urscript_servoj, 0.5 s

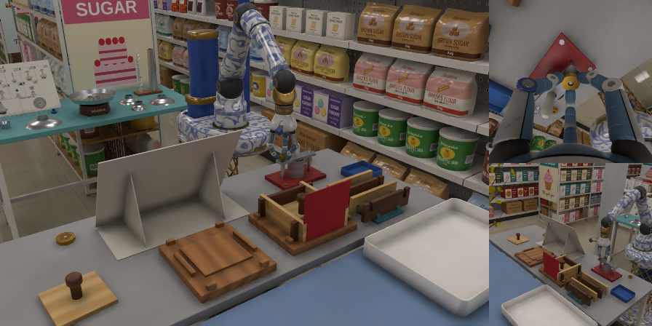R joints 10 25 2 103 0 51 159, 509 -66 110, 1 1 -100, -98 -22 -1, 24, tips 0 -20 147, 18 10 147, -17 10 146. Torso joints 507. Base. Camera 1604 -944 700, -76 50 -41, 55 83 -1
servoj([0.1802, 0.4434, 0.0335, 1.8045, -0.0026, 0.8897, 2.7748])
rq_move(211)
set_thumb([0.000, -0.020, 0.147])
set_index([0.018, 0.010, 0.147])
set_middle([-0.017, 0.010, 0.146])
set_torso([0.507])
set_base([0.000, 0.000, 0.0000])

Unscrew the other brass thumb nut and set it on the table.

servoj([0.3065, 0.4478, 0.1905, 1.8073, -0.0909, 0.8895, 2.2589])
rq_move(239)
set_thumb([0.000, -0.007, 0.142])
set_index([0.004, 0.001, 0.139])
set_middle([-0.004, 0.003, 0.140])
set_base([0.000, 0.000, -0.0002])
